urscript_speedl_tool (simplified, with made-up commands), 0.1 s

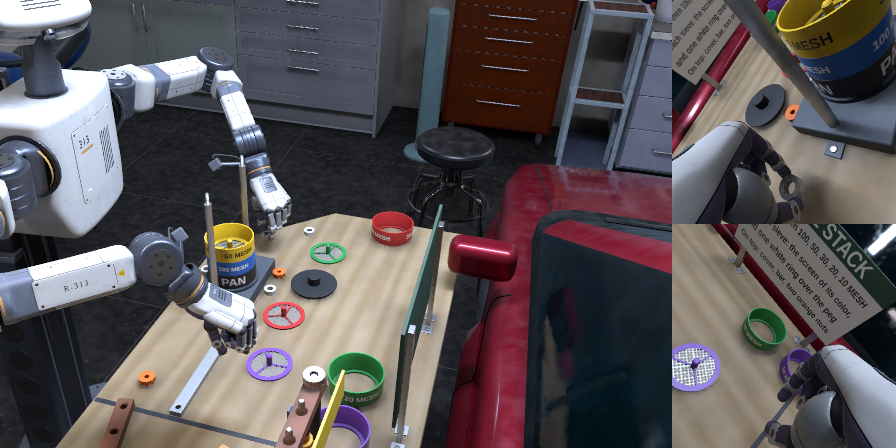R -152 764 831, 0 100 0, 100 0 7, 11, tips 15 28 125, 15 66 125, 6 43 74, -10 40 66, -21 39 60. L -144 870 1357, 0 100 0, -56 0 83, 12, tips 15 -27 124, 15 -64 125, 6 -44 71, -10 -40 63, -21 -40 57. Base. Camera 917, 1 53 85, 100 -3 0

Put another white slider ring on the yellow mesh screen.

right: speedl(in_tool([0.000, 0.000, 0.000, 0.00, 0.00, 0.00]), a=5)
right: rq_move(226)
right: set_thumb([0.000, 0.000, 0.000])
right: set_index([0.000, 0.000, 0.000])
right: set_middle([0.000, 0.000, 0.000])
right: set_ring([0.000, 0.000, 0.000])
right: set_little([0.000, 0.000, 0.000])
left: speedl(in_tool([-0.002, -0.138, -0.183, -0.01, -0.02, -0.02]), a=5)
left: rq_move(255)
left: set_thumb([0.000, 0.000, 0.000])
left: set_index([0.000, 0.000, 0.000])
left: set_middle([0.000, 0.000, 0.000])
left: set_ring([0.000, 0.000, 0.000])
left: set_little([-0.005, 0.002, -0.012])
set_base([0.000, 0.000, 0.00])
